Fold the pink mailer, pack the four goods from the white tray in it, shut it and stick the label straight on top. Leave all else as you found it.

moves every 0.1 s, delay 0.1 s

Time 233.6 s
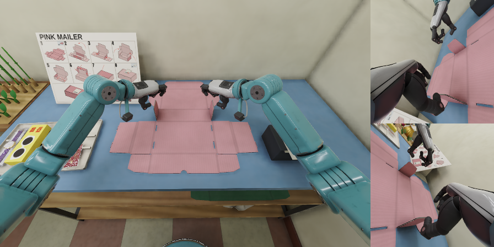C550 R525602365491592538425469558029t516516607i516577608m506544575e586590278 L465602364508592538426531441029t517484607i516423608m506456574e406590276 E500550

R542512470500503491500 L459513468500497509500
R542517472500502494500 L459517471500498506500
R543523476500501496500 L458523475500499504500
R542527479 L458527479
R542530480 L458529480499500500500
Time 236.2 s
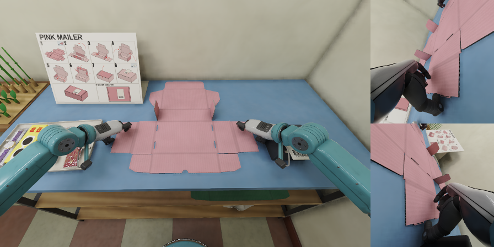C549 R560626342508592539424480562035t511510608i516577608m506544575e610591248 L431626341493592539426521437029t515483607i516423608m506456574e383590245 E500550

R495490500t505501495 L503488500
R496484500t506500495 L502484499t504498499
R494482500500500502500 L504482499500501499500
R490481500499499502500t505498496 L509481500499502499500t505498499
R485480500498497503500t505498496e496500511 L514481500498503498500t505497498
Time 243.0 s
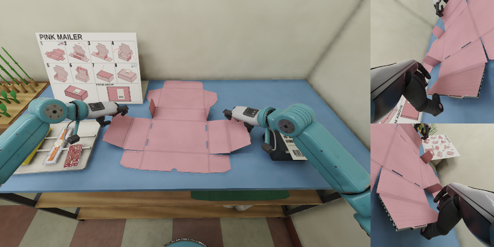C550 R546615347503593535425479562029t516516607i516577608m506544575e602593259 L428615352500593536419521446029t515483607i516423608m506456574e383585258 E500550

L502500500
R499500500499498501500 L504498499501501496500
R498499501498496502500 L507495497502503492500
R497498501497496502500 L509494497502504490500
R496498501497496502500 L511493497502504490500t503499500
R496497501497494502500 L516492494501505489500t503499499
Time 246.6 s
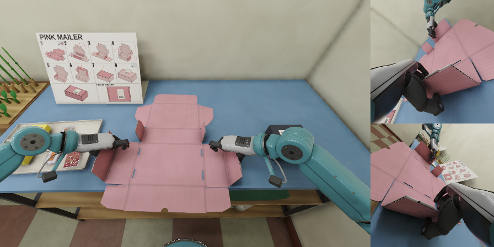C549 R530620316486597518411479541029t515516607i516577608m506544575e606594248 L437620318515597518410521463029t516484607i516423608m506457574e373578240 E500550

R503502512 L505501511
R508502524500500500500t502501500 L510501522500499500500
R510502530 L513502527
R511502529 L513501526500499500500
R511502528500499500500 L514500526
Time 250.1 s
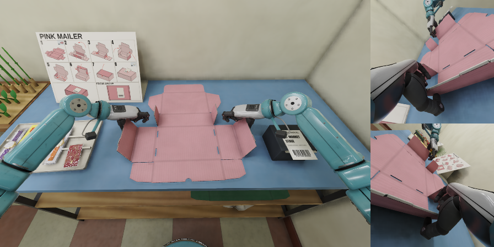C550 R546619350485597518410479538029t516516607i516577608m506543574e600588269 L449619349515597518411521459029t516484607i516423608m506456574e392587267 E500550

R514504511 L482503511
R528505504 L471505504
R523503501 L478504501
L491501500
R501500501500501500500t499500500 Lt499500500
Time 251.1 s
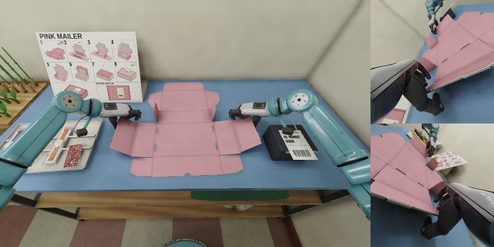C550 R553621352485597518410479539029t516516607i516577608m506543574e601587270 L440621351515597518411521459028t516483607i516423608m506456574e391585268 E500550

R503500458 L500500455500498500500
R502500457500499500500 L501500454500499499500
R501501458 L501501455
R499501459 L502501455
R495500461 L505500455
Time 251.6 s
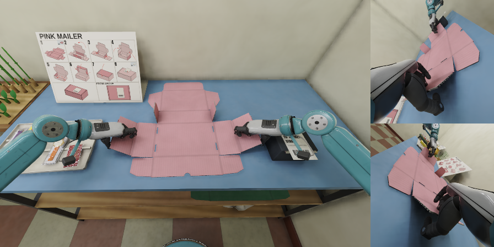C550 R554621331485597518409479536029t516516607i516577608m506543574e611587253 L441621327514597519412521457028t516483607i516423608m506456574e379584249 E500550

R490500466 L510500459
R479501475 L523501473
R472502484 L533501487
R479501493 L524500497
R492500498 L509500500500500500500
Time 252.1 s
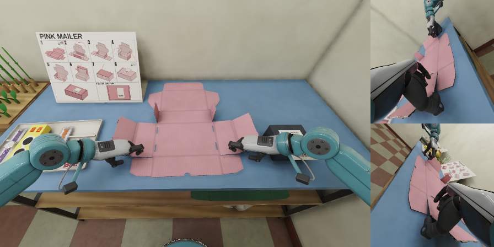C550 R545622316485597518409479536029t516516607i516577608m506543574e615586243 L451621312514597519412521457028t516483607i516423608m506456574e376583240 E500550

L501500500
hold
R500502500 L500502500
R498512500 L501512500
R496520500 L504520500
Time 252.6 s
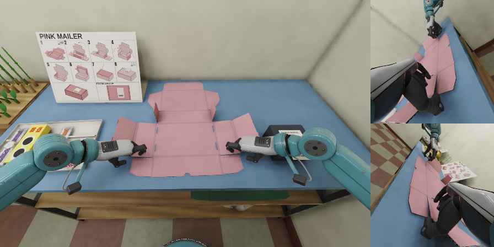C550 R544622316485597518409479536029t516516607i516577608m506543574e614587243 L452622313514597519412521457028t516483607i516423608m506456574e377585241 E500550

R494515500 L507516500
R492505500 L508506501
R490503500 L509501501
R491502500t501500500 L509500500t501501500
R492498500 L507496500
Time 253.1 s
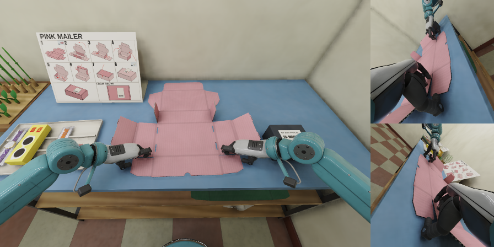C549 R541627317486597518409480536030t515515607i516577608m506543574e612590244 L455627313513597519412521457030t515484607i516423608m506456574e381589241 E500550

R493493500 L506491500
R495487500t503503499 L504486500t503497499
R496483499t504504498 L504483499t504496498
R493481499t504505498 L507481500t504495498
R489480499t504504498 L511480500t504495497
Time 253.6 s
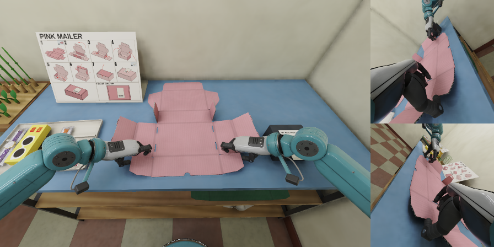C550 R540621317486597518409480536031t514515608i516577608m506543574e612590245 L456621313513597519412521457031t514486608i516423608m506456574e380588243 E500550

R484480499t504504498 L516480500
R481483499t503503498 L518483501
R481484499 L519484501t499502501
R478486499 L522487500
R476491499t499499500e482511514 L524492501
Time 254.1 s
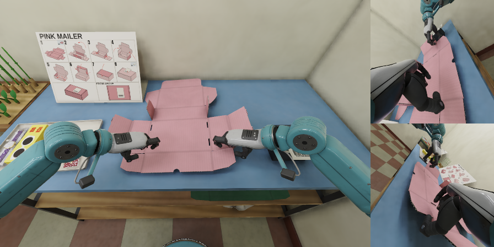C550 R531612316485597518409479536026t519519606i516577608m506543574e609591251 L465611313514597519412521457027t517482606i516423608m506456574e384590250 E500550

R475496499t499498500 L524497501t499501500
R480500500502503503500t498498501 L520500501502497498500
R486501501504506505500t498498500 L515501501505494496500
R488502500505507506500t498498500 L512502501506492495500
R488503500505507506500 L512503501505493494500
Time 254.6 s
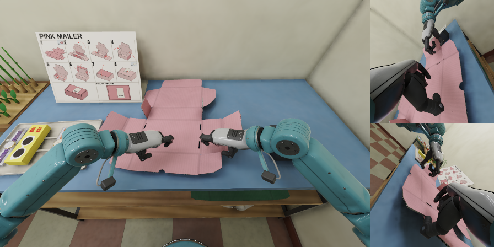C550 R520611316482596522412474540028t517517606i516577608m506543574e601596254 L476610314516596524416526453029t516483607i516423608m506456574e393596254 E500550

R485507500503505509500 L515507501504496490500
R483511500502502513500t500499500 L517511501503498487500
R484513499502500515500 L515513501502499485500
R488514499502501515500 L512513500503499485500
R494514499502502514500 L506514500504498486500
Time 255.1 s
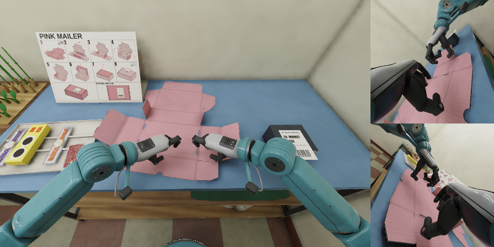C550 R512615316463589528422454544029t516516607i516577608m506543574e597602245 L484615315534589531426546450029t516483607i516423608m506456574e398602244 E500550

R500515500502502512500 L501515499503498488500
R502513500502501507500 L498513500502499493500
R501509500501501503500 L499510500
R500505500
hold
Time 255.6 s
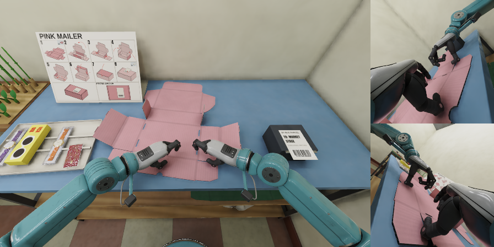C550 R511621316452582531431442544029t516516607i516577608m506543574e598603238 L486621315546582535435558451029t516483607i516423608m506456574e396603237 E500550

hold
R502500494497502495500 L480498502498504505500
R505498489495505491500 L460496503496508510500
R507496489495506490500 L451494503496510512500e453451520
R508498491494504490500 L451495503496511512500e462453515
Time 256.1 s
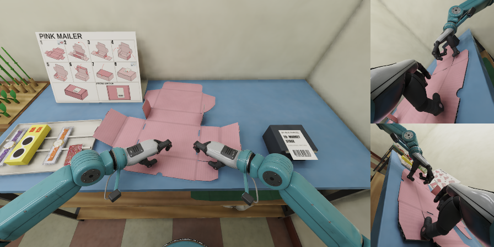C550 R512620313460587529429451550029t516516607i516577608m506543574e596604236 L475620315540587529426549454029t516483607i516423608m506456574e387595242 E500550

R509500493494501489500 L452498505496511512500
R509501495494498488500 L453501507495510512500
R509502497494496488500 L454502509495510512500
R509503497494495488500 L454503509495510512500
R509504498494495489500 L454504509495510512500
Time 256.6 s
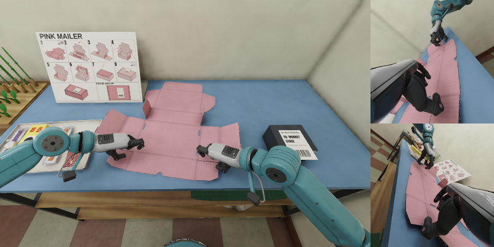C550 R518621310479596519420472553029t516516607i516577608m506543574e596604240 L448620318524596516410527467029t516483607i516423608m506456574e373575247 E500550

R508505498494495490500 L457505509496510511500
R507509498496497493500 L471511506497506507500
R505513498 L487517503
R503513499 L497516500500500501500
R501509500 L500511500
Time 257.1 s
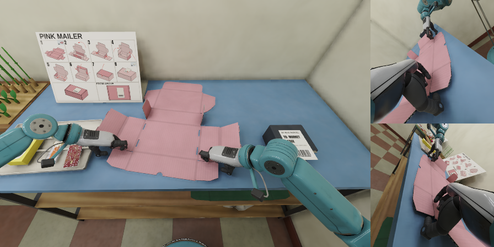C550 R522626308491599512414486550029t516516607i516577608m506543574e598601245 L432626321513599508404514476029t516483607i516423608m506456574e373573250 E500550

R500505500 L501506500
hold
hold
R499499500504502502500 L501498500503498497500
R498495500508504504500 L503494500507496494500
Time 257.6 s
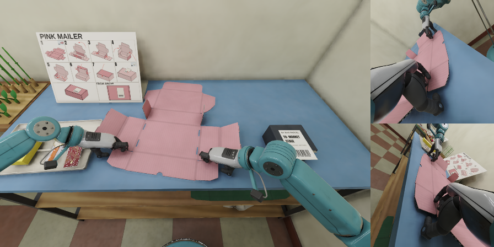C549 R522627308491599513415486550029t516517607i516577608m506543574e598602245 L432627321513599509404514476029t516483607i516423608m506456574e373574250 E500550

R494495500 L506494499506497495500
R492496501503501501500 L508496499
R493495502 L507496500
R496493501 L504493500
R496490500t500501500 L504490499
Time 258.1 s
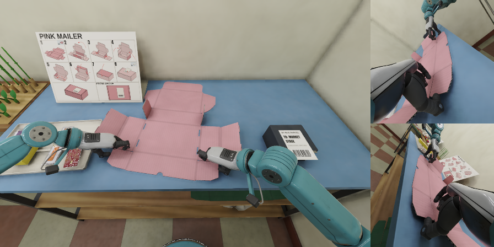C550 R520625309489597520417480552030t516516607i516577608m506543574e596603242 L435624321517597516406521474029t516484607i516423608m506456574e372573247 E500550

R495488500e493503505 L505488499
R492484501 L508484498
R490481502 L511481498t501499500
R486481502t502501499 L514481498
R484484502 L515484498
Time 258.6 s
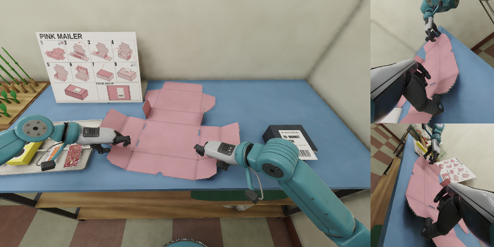C549 R516617310489597520417479551029t515516607i516577608m506543574e593604246 L439616320517597516406521474029t515484607i516423608m506456574e371571248 E500550

R488490502t502502499 L511491498
L505498499
Rt502501500
hold
R498501500t502500500 L503501500t502499500
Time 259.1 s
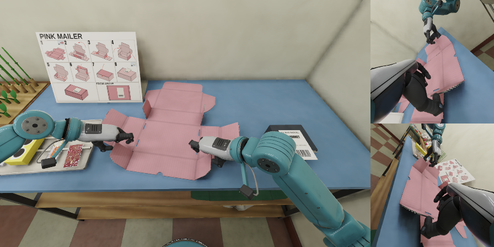C549 R513613310488597520417479551028t516518606i516577608m506543574e589605251 L442612320517597516406521474029t516484607i516423608m506456574e371570250 E500550

R490497501t502499500 L510497499
R482494503 L519493497
R476495504t501499500 L525495496
R475497504500501501500 L526498497500499499500t501500500
R477500504503504503500t499500500 L526501497502495497500
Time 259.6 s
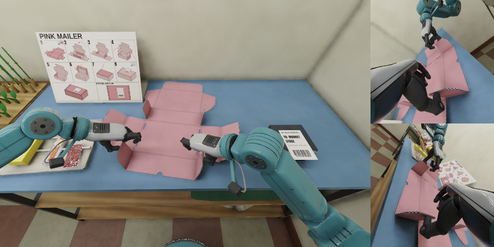C550 R505611311488597520417479552029t518517607i516577608m506543574e583606255 L450610319517597516406521474028t517483607i516423608m506456574e373572252 E500550

R483503505505506505500 L527503497504491494500t500500499
R498504505505504505500 L527503497503491494500
R513503505503500503500t499500500 L526503497502492496500t499500500
R521503505502498502500 L527502497501492497500t499500500
R522502505501497503500 L527502496501492498500t499501500
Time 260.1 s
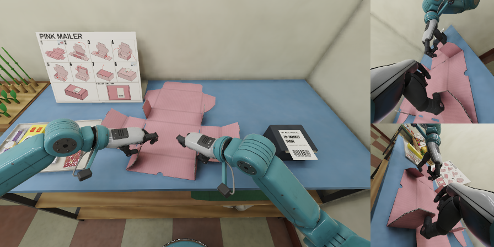C550 R503612314483595527421471554029t516517607i516577608m506543574e580608252 L465611318522595523412529462028t517483607i516423608m506456574e377580253 E500550

R521502505501495504500 L527501497501493497500
R520502504501494505500 L528502498501495495500
R514504504502496506500 L527504498502496493500
R506506503502498508500 L523506498503496491500
R497509501502500512500 L518509499502497488500
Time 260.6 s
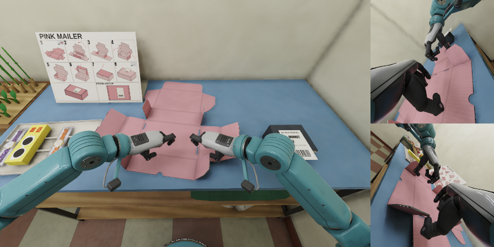C550 R512613316473592528420462547029t516517607i516577608m506543574e593603248 L479613316528592527420538454029t516483607i516423608m506456574e388592253 E500550

R492512500502501514500 L513512500502498486500
R495514500503502514500 L506514500503498487500
R499515500503502512500 L500515499503498488500
R501513500502501507500 L498513499502498493500
R501509500 L499509500501499498500
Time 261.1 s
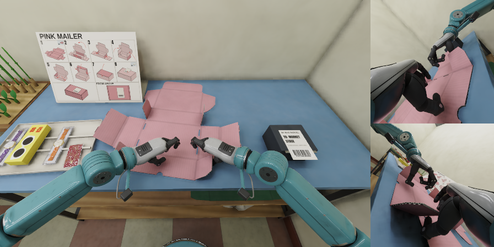C550 R509620317453582532432443547029t516517607i516577608m506543574e596604239 L484619316546582533433557453029t516484607i516423608m506456574e390597245 E500550

R500505499 L500505501
hold
hold
L500500500
R500500499500501499500 L497497500500501500500
R499501494498504496500 L485482501499506503500
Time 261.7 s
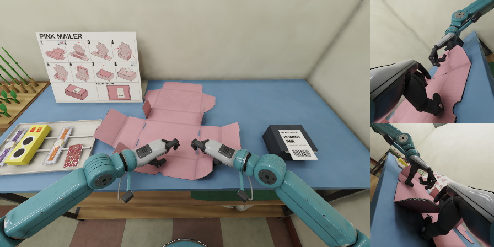C550 R509621317453582532432443546029t516517607i516577608m506543574e596604238 L484621316546582533433557453029t516483607i516423608m506456574e390597244 E500550

R499502490496507492500 L471466502497511507500
R499502491494505490500 L462463503496513510500
R499502493494502489500 L458467504496512510500
R498503495494498489500 L454477506496510510500
R497503496494496489500 L449487507496509511500
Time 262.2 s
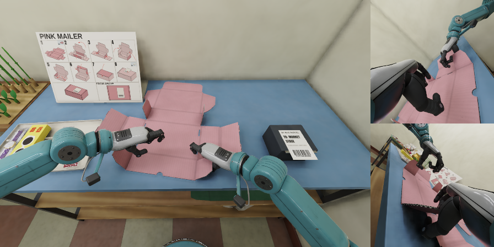C550 R510623313467590529429456555029t516517607i516577608m506543574e589608235 L469607317540589522419546463029t516484607i516423608m506456574e374574254 E500550

R497503498494494488500e492501522 L447497507496509514500
R496504498494494488500 L450505506497509514500
R495505499493494488500 L467516504498506509500
R494505500493495489500 L488526501499503505500
R494504501495497493500 L505534499498502507500
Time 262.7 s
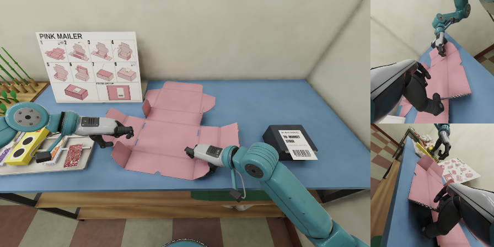C550 R508625311485598516417479551029t516517607i516577608m506543574e585608246 L444607320523596513407526474029t516484607i516423608m506456574e369564252 E500550

R495503501 L514539496496503510500
R494505501 L522546495496503507500
R493504503 L519534500t502500500
R489500501m500500501 L514515497
R488500502 L514505497
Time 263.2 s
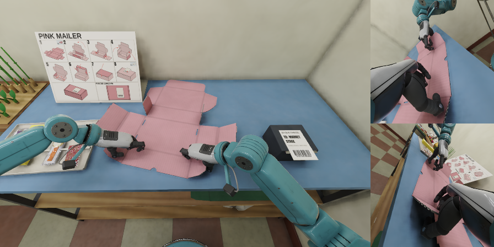C550 R505626311491599511414486549029t516517607i516577608m506544574e581608251 L449624319512599508404514477029t516484607i516423608m506456574e375572257 E500550

R500500504500498500500 L518500498500498500500
R515500504500496500500t501500500 L521499497500496500500
R523500505500495500500 L523499496501495500500
R524500505500495501500t500499500 L522500496501495500500
R523500505500495501500t499500500 L522500496500495499500e508507506
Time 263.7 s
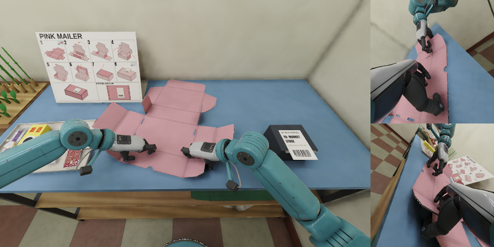C550 R508626313491599511412487545029t517516607i516577608m506544574e584606253 L459626317511599509405514472029t516484607i516423608m506456574e378576259 E500550

R523500505500495500500 L523500496500495499500
R523500505500495500500 L523500496500495500500
R522500504500496500500 L521500496500495500500
R514500503 L513500498
R504500501500499500500
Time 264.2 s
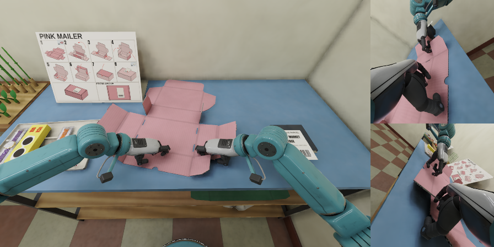C550 R521626315489599510408486537029t516516607i516577608m506543574e594601253 L471626315511599510408514463029t516484607i516423608m506456574e384582263 E500550

R500501500
hold
R500500500500501500500 L498497501500501500500
R500497500500504500500 L491481504501507497500
R500495499500508501500 L481464509502513495500
